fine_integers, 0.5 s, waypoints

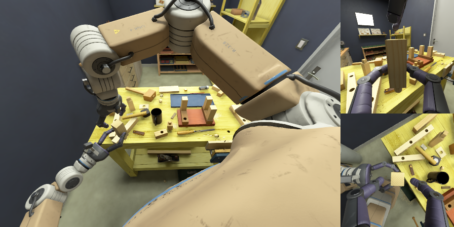R 464 -63 1196, 33 10 -94, 31 -95 1, 59, tips 0 -38 146, 0 38 147. L 465 -56 1100, 31 -95 0, -95 -31 -1, 31, tips 0 24 145, 0 -23 146. Base. Head -40 48. Camera 77 -51 1573, 51 -43 -74, -64 -77 0
46395,-6348,119587,-30088,-4771,-5339,5947,0,-3825,14560,0,3783,14679,46466,-5601,110014,14356,-10537,14403,3115,0,2432,14525,0,-2343,14604,0,0,0,-6971,8364

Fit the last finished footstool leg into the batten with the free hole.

46407,-6333,118559,-30089,-4770,-5333,4974,0,-3325,14660,0,3283,14679,46462,-5586,110024,14380,-10419,14352,1646,0,-199,13372,0,1465,12719,3,7,3,-6961,8364
